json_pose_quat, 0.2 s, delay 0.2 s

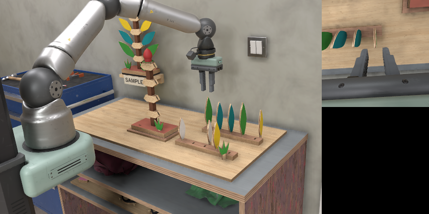R 623 -167 191, 0 0 -100, -1 100 0, 26. Base. Camera -467 -902 593, 70 63 -33, 65 -76 -8
{"arm": {"position": [0.623, -0.167, 0.191], "rotation": [0.001, -0.007, 1.000, 0.001], "gripper": 0.026}, "base": [0.000, 0.000, 0.000]}

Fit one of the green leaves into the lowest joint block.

{"arm": {"position": [0.623, -0.167, 0.181], "rotation": [0.001, -0.006, 1.000, 0.001]}}
